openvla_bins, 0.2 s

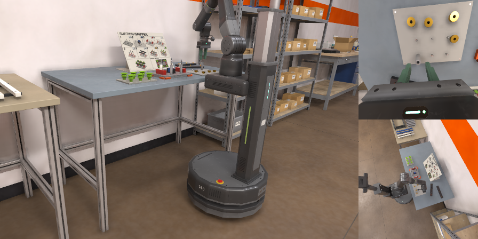R 181 -475 2003, -5 94 33, -71 20 -67, 38. Base. Camera 1153, 5 -94 -33

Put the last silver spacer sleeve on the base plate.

128 130 129 128 128 128 88 128 128 128
